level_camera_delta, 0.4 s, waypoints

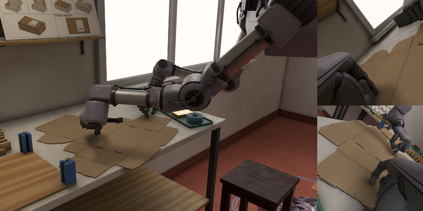R -32 471 1290, -5 99 -9, -47 -11 -88, 29, tips 16 16 108, 24 77 110, 5 44 74, -11 40 66, -27 37 59. L -232 458 1056, -13 92 37, 30 39 -87, 0, tips 21 -44 81, 21 -49 125, 5 -43 75, -11 -40 66, -27 -38 59. Base. Camera 472, 1 31 95, 100 -3 0

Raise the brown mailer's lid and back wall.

R497501489500500500501t500499500i500500500m500500500r500500500l500500500 L508518498497500499500t501500501i500506498m500500500r500500500l500500500 B500500500
